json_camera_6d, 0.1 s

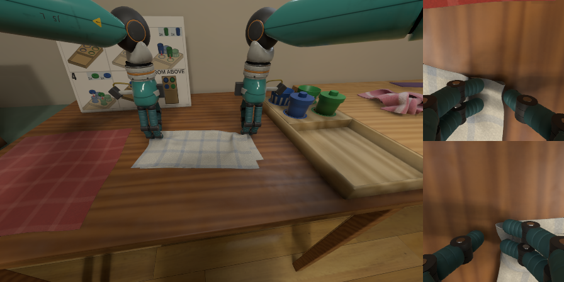R 105 -42 442, -1 78 62, 8 62 -78, 17, tips 0 -19 146, 12 18 146, -12 14 146. L -160 -30 428, 0 79 61, -8 -61 79, 20, tips 0 19 145, 12 -18 147, -12 -18 147. Base. Head 0 38. Camera 261, 0 -79 -62
{"right": {"position": [0.105, -0.042, 0.442], "rotation": [0.997, -0.041, 0.063, 0.075, 0.618, -0.782], "gripper": 0.017, "thumb": [0.000, -0.019, 0.146], "index": [0.012, 0.018, 0.146], "middle": [-0.012, 0.014, 0.146]}, "left": {"position": [-0.160, -0.030, 0.428], "rotation": [-0.996, 0.050, -0.068, -0.085, -0.607, 0.790], "gripper": 0.020, "thumb": [0.000, 0.019, 0.145], "index": [0.012, -0.018, 0.147], "middle": [-0.012, -0.018, 0.147]}, "base": [0.000, 0.000, 0.000], "head": [-0.001, 0.665]}

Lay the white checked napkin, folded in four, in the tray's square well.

{"right": {"position": [0.105, -0.042, 0.442], "rotation": [0.997, -0.040, 0.063, 0.075, 0.619, -0.782], "gripper": 0.022, "thumb": [0.000, -0.019, 0.145], "index": [0.012, 0.019, 0.146], "middle": [-0.012, 0.019, 0.146]}, "left": {"position": [-0.160, -0.030, 0.427], "rotation": [-0.996, 0.051, -0.068, -0.085, -0.607, 0.790], "gripper": 0.023, "thumb": [0.000, 0.021, 0.145], "index": [0.012, -0.020, 0.147], "middle": [-0.012, -0.020, 0.147]}, "base": [0.000, 0.000, 0.000], "head": [-0.001, 0.665]}
